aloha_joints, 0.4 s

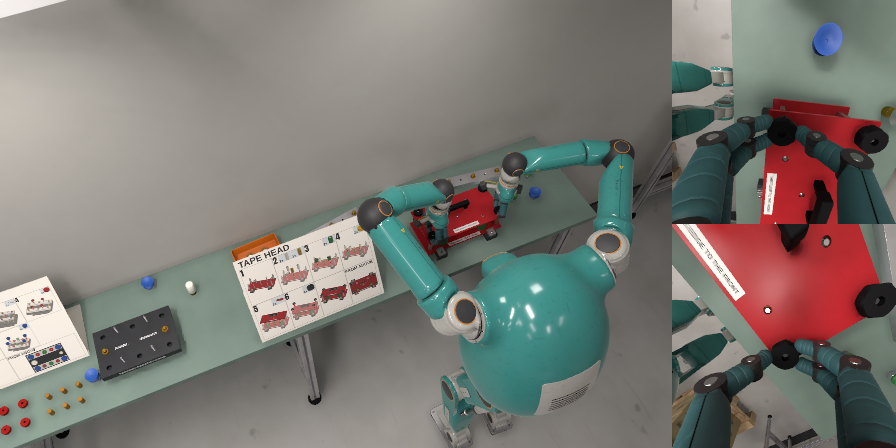R joints 93 64 -73 120 -84 86 -74, 389 -153 976, 0 1 -100, 86 -50 0, 23, tips 0 -20 145, 12 20 146, -12 19 146. L joints 125 51 -109 115 -70 61 82, 391 90 975, 1 1 -100, 100 7 1, 22, tips 0 20 145, 12 -20 146, -12 -19 146. Torso joints 475. Base. Camera -490 720 2639, 52 -18 -83, -38 -93 -4
[2.177, 0.897, -1.910, 2.011, -1.228, 1.070, 1.430, 0.18, 0.000, 0.020, 0.145, 0.012, -0.020, 0.146, -0.012, -0.019, 0.146, 1.615, 1.112, -1.267, 2.092, -1.470, 1.505, -1.285, 0.18, 0.000, -0.020, 0.145, 0.012, 0.020, 0.146, -0.012, 0.019, 0.146, 0.475, 0.000, 0.000, 0.000]

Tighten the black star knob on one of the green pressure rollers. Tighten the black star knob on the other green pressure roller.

[2.104, 0.920, -1.814, 2.020, -1.282, 1.132, 0.526, 0.06, 0.000, 0.003, 0.138, 0.012, -0.006, 0.141, -0.012, -0.006, 0.142, 1.646, 1.115, -1.304, 2.092, -1.465, 1.478, -0.349, 0.06, 0.000, -0.003, 0.138, 0.012, 0.006, 0.142, -0.012, 0.008, 0.142, 0.475, 0.000, 0.000, 0.000]
